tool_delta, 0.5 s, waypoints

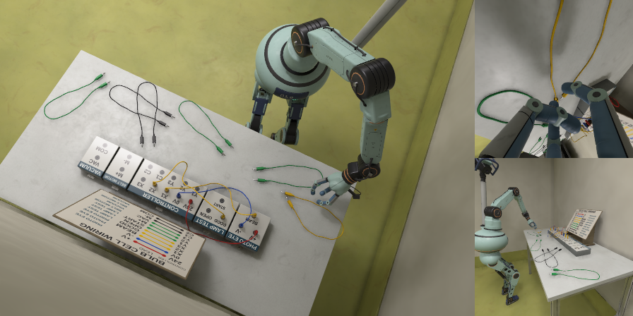R 489 1481 325, -49 82 -29, -71 -57 -43, 33, tips 0 28 102, 20 11 147, -20 11 147. Base. Camera 1531, 11 95 30, 99 -11 0

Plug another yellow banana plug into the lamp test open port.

R496540515502466553501t500500500i500500500m500500499 B500500500
